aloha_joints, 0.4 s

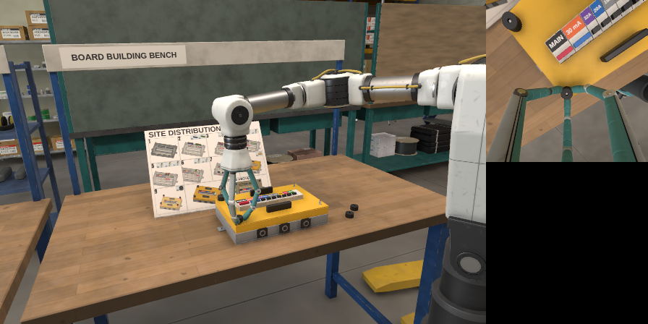R joints 88 7 -94 73 -92 85 70, 530 119 73, 0 0 -100, -100 7 0, 19, tips 0 -16 198, 14 8 199, -13 8 199. Torso joints 381. Base. Camera -21 723 497, 63 -72 -30, -76 -65 -3
[1.543, 0.123, -1.640, 1.268, -1.599, 1.483, 1.223, 0.11, 0.000, -0.016, 0.198, 0.014, 0.008, 0.199, -0.013, 0.008, 0.199, 0.381, 0.000, 0.000, 0.000]

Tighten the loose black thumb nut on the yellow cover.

[1.546, 0.125, -1.644, 1.273, -1.598, 1.480, 2.224, 0.08, 0.000, 0.007, 0.189, -0.014, -0.010, 0.185, 0.014, -0.014, 0.184, 0.382, 0.000, 0.000, 0.000]
